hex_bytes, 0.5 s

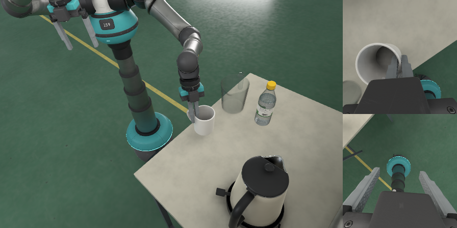R -345 359 667, 0 100 0, -100 0 3, 80. L 4 651 548, 4 97 -25, -98 -2 -21, 6. Camera 800, -10 74 67, 99 13 0

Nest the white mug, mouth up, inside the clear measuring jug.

8008008008008008000009297804AF901819393FFF
